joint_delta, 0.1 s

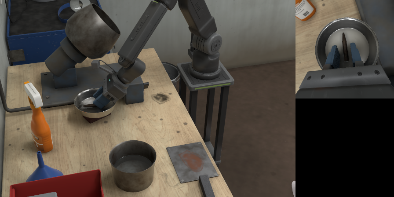R joints -28 25 108 106 -26 100, 461 173 970, 71 -10 -70, -14 -99 0, 30. Camera 576 1381 1835, -19 -79 -58, -97 24 -1

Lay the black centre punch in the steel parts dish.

R504467504555493435500
